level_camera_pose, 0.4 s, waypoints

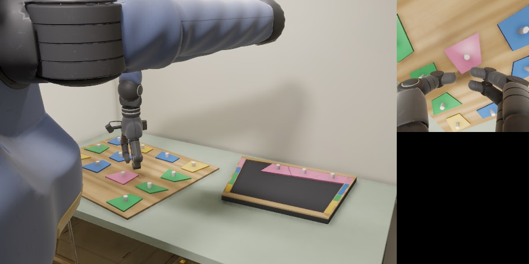R -223 543 1221, -3 100 4, -37 -5 93, 24, tips 0 -24 159, 15 23 160, -15 22 160. Base. Camera 600, 0 33 94, 100 0 0
R444636555497600504463495593024t500500500i500500500m500500500 B500500500

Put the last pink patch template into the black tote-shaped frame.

R437638555497600504464495593024i500501500
